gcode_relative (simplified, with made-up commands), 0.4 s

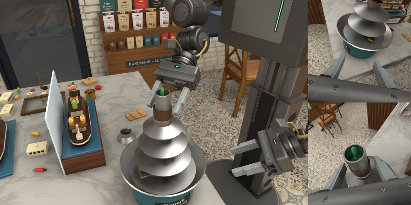R 584 122 307, 71 41 -57, 50 -87 0, 66. L 448 267 170, 62 -55 -56, -66 -75 1, 66. Base. Camera 833 530 615, -41 -75 -53, -87 49 -2

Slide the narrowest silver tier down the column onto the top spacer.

T1 G91 G1 X-32.6 Y-24.2 Z18.7 A-0.3 B0.3 C0.1 S54.7
T2 G91 G1 X-5.0 Y-100.7 Z4.2 A-1.5 B-1.8 C-2.8 S65.5
